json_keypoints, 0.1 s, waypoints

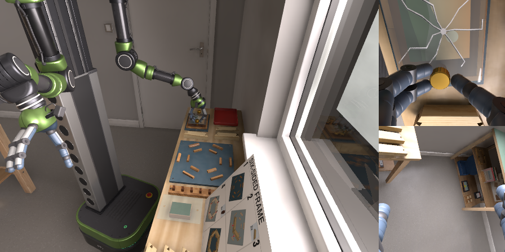R 347 -474 362, 53 -50 -68, 8 -77 63, 126, tips 0 -75 146, 12 74 147, -12 74 147. L 424 358 58, -1 -1 -100, 99 11 -1, 22, tips 0 20 145, 12 -20 147, -12 -19 147. Base. Camera 835 -691 722, -34 77 -53, 91 41 0
{"right": {"points": [283.3, -413.3, 443.6, 341.1, -417.4, 315.6, 352.9, -530.0, 407.9], "thumb": [0.0, -74.9, 145.6], "index": [11.5, 73.7, 146.7], "middle": [-11.5, 73.7, 146.7]}, "left": {"points": [424.6, 358.5, 178.4, 444.8, 360.1, 58.2, 402.8, 355.4, 58.6], "thumb": [0.0, 19.8, 145.0], "index": [11.5, -19.7, 146.6], "middle": [-11.5, -19.4, 146.8]}, "base": [0.0, 0.0, 0.000]}

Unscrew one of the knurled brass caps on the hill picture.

{"right": {"points": [283.2, -414.0, 444.1, 340.7, -417.2, 315.9, 353.3, -530.2, 407.6], "index": [11.5, 73.6, 146.8], "middle": [-11.5, 73.6, 146.8]}, "left": {"points": [424.9, 358.2, 179.6, 449.8, 354.7, 59.5, 398.3, 360.5, 59.8], "thumb": [0.0, 25.0, 145.1], "index": [11.5, -25.4, 146.6], "middle": [-11.5, -25.1, 146.8]}, "base": [0.5, 0.7, 0.000]}
